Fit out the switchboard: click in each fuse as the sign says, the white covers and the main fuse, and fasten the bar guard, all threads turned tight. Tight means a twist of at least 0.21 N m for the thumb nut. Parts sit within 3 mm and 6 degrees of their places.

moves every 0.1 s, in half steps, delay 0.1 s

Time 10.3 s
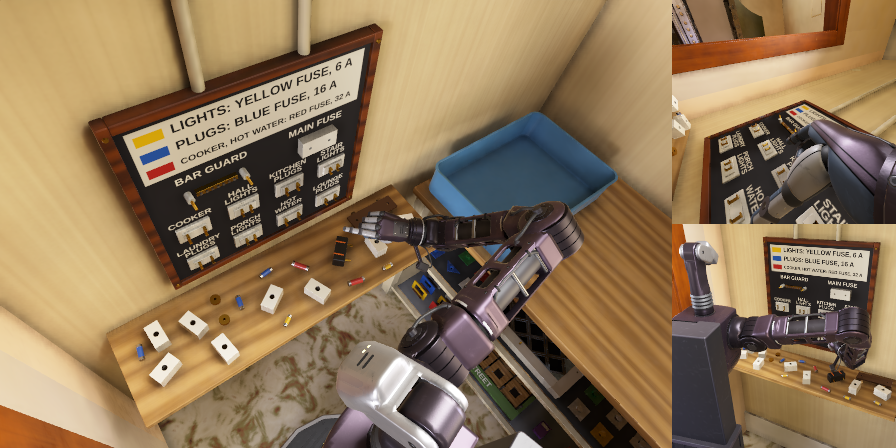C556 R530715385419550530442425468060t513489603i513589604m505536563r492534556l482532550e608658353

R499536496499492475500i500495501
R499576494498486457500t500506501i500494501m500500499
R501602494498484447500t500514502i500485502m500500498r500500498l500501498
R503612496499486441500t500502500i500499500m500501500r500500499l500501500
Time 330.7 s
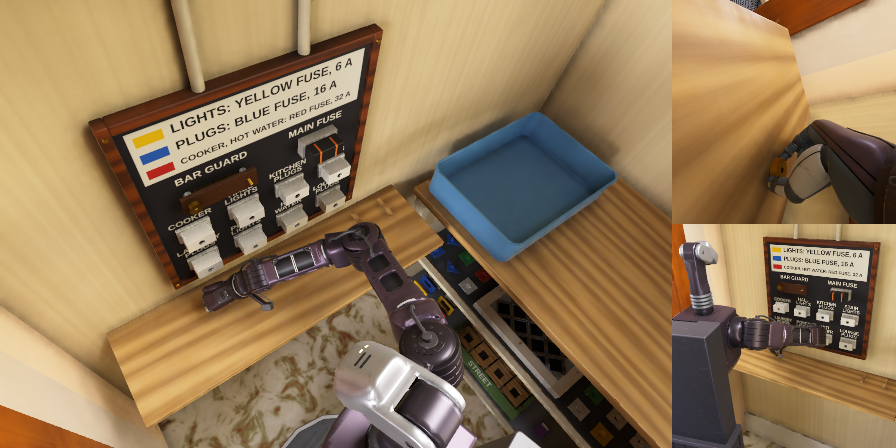C556 R444774366471586541418500443011t513522604i513555605m506537556r492534551l482534546e533706370

Rm500500498r500500498
hold
Rt502525491m500501498r500501498l500501499
hold
R500492498
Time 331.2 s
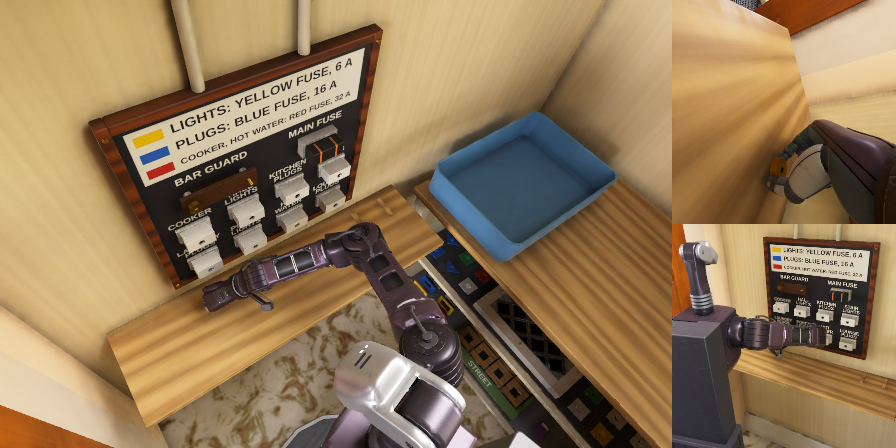C556 R444774366471586541418500443011t514522604i513555605m506537553r492534549l482534544e533706370

R500480498
R507460497505500505500
R519442496512500511500
R535430497520500520500
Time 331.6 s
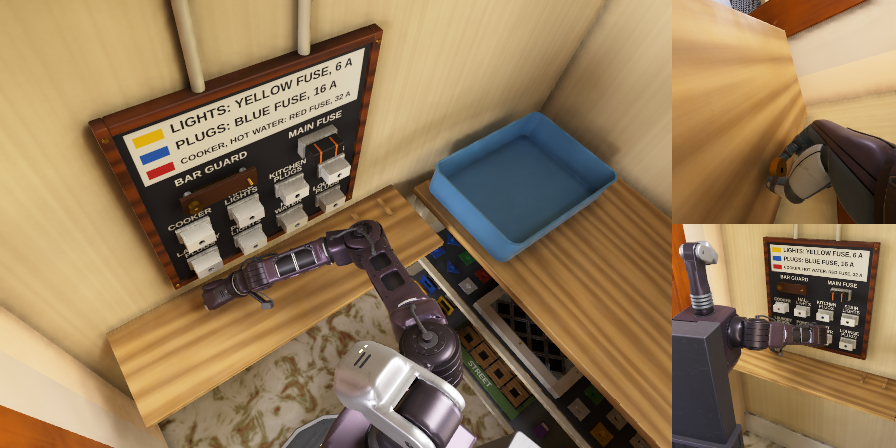C556 R444770366470585542418500442011t513522604i513554605m506538552r492535548l482535543e535705371

R549422497529502530500
R555416501533504539500
R555408502536504546500e602524487
R550402506537504548500
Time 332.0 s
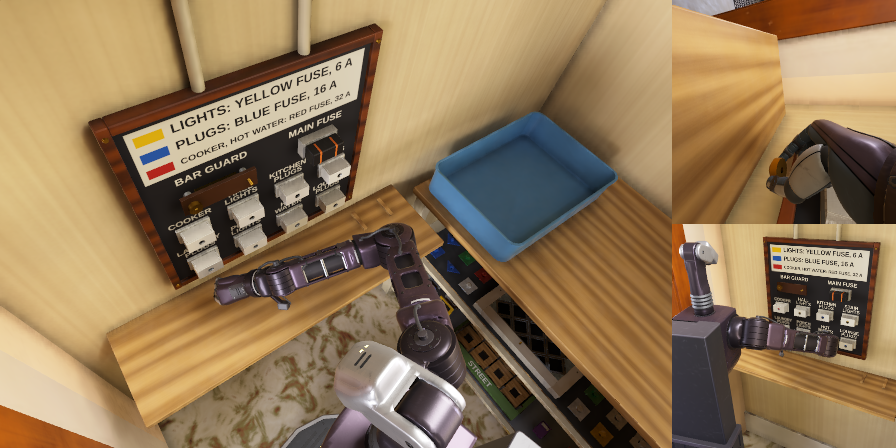C556 R453754367456569557418494443011t513522604i513554605m506538552r492535548l482535543e553708371

R545398509537504550500
R538396512535506552500
R532392514532510553500
R529390516528512552500
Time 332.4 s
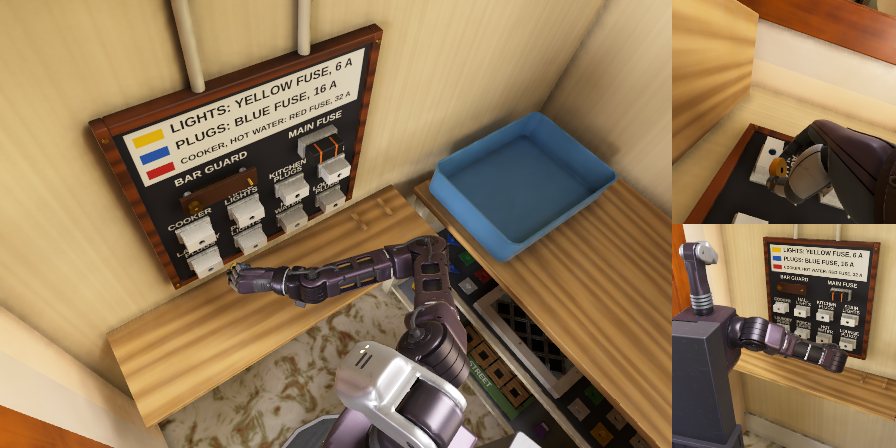C556 R462732369440534572421480443011t513522604i513554605m506538552r492535548l482535543e571713367

R527388518527516550500e530528471
R529388518527520550500e515530474
R529390520527522550500e503534474
R531394520525526550500e490536476
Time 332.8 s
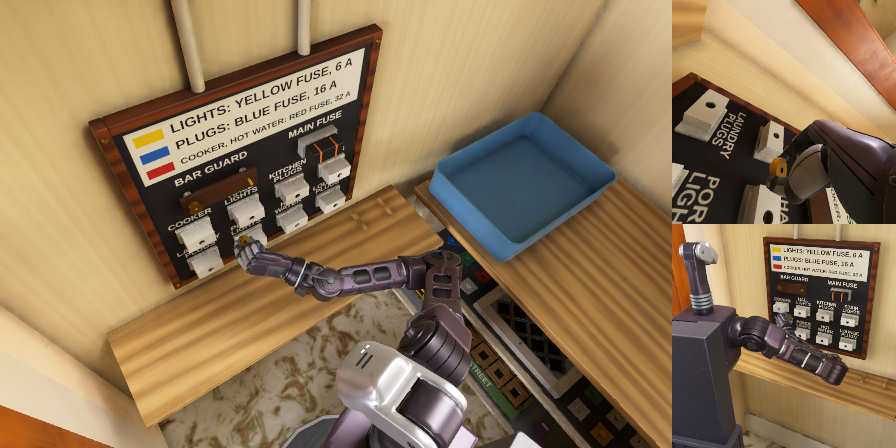C556 R468708373442497582425463445011t513522604i513554605m506538552r492535548l482535543e577718361

R533392521525530550500e477534481
R529406520522528543500
R518426522516522534500
R506454520510516522500
